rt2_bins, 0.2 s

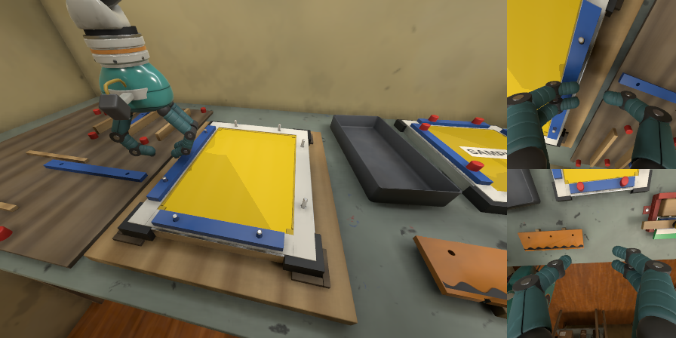R 334 -428 203, 0 0 -100, 1 -100 0, 60, tips 0 -39 145, 12 38 146, -12 38 146. L 408 229 59, 1 0 -100, -31 95 0, 31, tips 0 24 130, 12 -23 131, -12 -24 131. Base. Head 12 41. Camera 191 17 247, 74 15 -66, 20 -98 0

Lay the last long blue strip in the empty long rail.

0 128 128 128 128 128 128 134 128 128 128 128 128 128 128 128 128 124 153 128 127 128 181 194 128 128 128 128 128 128 128 128 128 128 128 128 128 128
